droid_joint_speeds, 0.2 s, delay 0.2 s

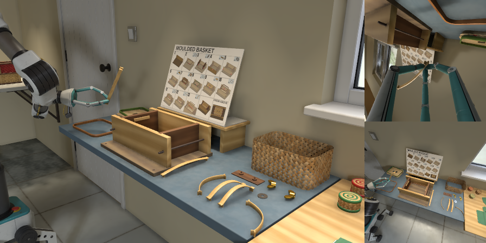R joints 20 56 -85 115 -45 -113 47, 441 -399 161, 71 -70 -7, 69 67 27, 0, tips 0 -9 199, 5 3 199, -5 3 199. Torso joints 450. Base. Camera -357 -1635 483, 69 66 -28, 69 -72 0

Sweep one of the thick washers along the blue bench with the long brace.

[-0.46, 0.23, 0.54, 0.24, 0.15, -0.03, -0.99, 0.97, 0.000, 0.000, 0.000, 0.000, 0.000, 0.000, 0.000, 0.000, 0.000, 0.002, 0.000, 0.000, 0.00]
